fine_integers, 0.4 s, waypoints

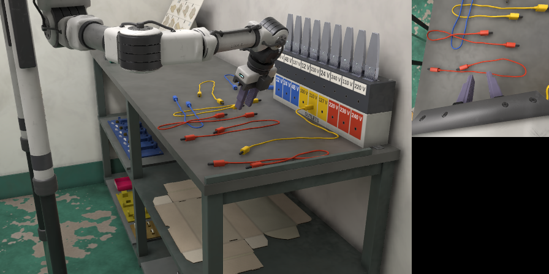R 664 -203 86, -11 41 -91, 96 28 2, 28. Base. Camera 22 -1338 489, 39 85 -36, 91 -42 -1
66358,-20256,8633,-16588,-22274,-3842,2830,0,0,0

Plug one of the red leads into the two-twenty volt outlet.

59468,-19797,8577,-8711,-25839,-1933,2830,20,-3,1
